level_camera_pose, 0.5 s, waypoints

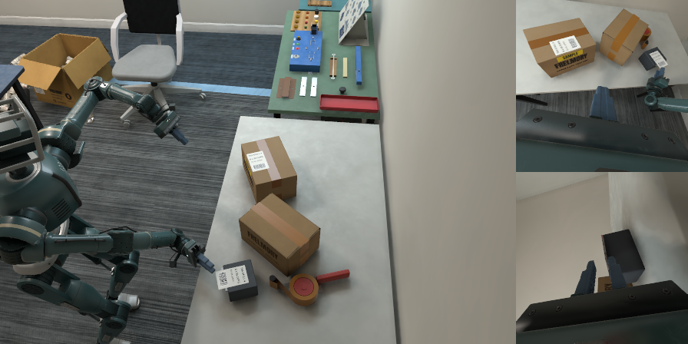R -232 1415 821, 75 0 -67, 0 100 0, 24. L -342 1160 1253, 64 71 -29, -41 0 -91, 0. Base. Camera 1496, -3 73 68, 100 4 0
R442854455575500433500600500024 L414790563564571471459500409000 B500500500

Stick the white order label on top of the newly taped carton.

R447855451575500434500600500024 L414790563564571471460500409000
